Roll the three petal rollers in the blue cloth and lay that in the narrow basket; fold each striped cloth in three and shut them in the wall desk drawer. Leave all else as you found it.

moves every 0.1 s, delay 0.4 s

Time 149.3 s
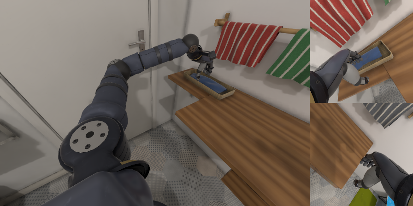C541 R629575203500600500577500563060t515509624i521584625m504584626r488585621l472587609e582551116 L580573388515598508413517455060t515491624i521416626m504415625r488415622l472413609e474551363 E561542

hold
hold
hold
hold
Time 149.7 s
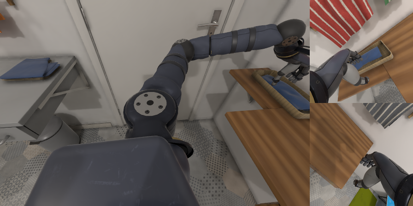C547 R607572154500600500596500526060t515509624i521584625m504584626r488585621l472587609e529549094 L638571343517598501402517494060t515491624i521416626m504415625r488415622l472413609e531549363 E585548

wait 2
E495500
E482500
E463500
E440500
E417500
E396500
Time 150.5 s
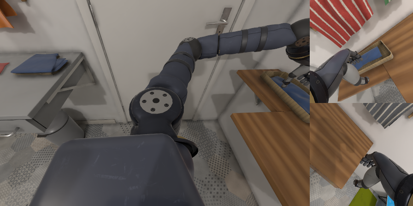C548 R607572153500600500597500525060t515509624i521584625m504584626r488585621l472587609e528549094 L639571341517598501402517495060t515491624i521416626m504415625r488415622l472413609e533549363 E586548

E376500
E358500
E343500
E331500
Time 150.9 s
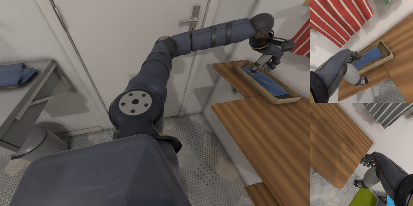C548 R621572177500600500589500545060t515509624i521584625m504584626r488585621l472587609e556549103 L612571369517598505405517474060t515491624i521416626m504415625r488415622l472413609e504549367 E573548

E322500
E317500
E314500
E315500
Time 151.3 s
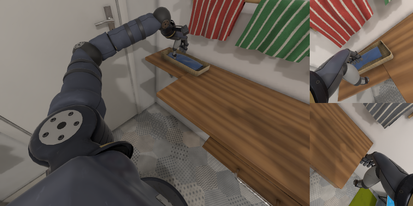C548 R630572252500600500550500587060t515509624i521584625m504584626r488585621l472587609e617549154 L518571407512598513434517427060t515491624i521416626m504415625r488415622l472413609e428549346 E540548

E320500
E328500
E340500
E354500
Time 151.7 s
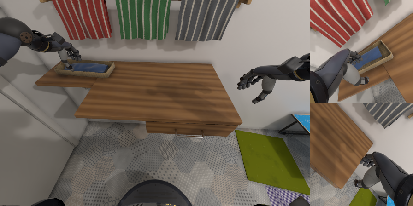C548 R577572337500600500474500597060t515509624i521584625m504584626r488585621l472587609e637549258 L388571368499598517505517402060t515491624i521416626m504415625r488415622l472413609e368549262 E495548

E370500
E390500
E411500
E434500
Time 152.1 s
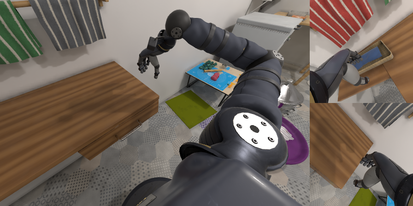C548 R482572360500600500415500552060t515509624i521584625m504584626r488585621l472587609e580549344 L324571253487598512572517432060t515491624i521416626m504415625r488415622l472413609e382549161 E452548

E458500
hold
hold
hold
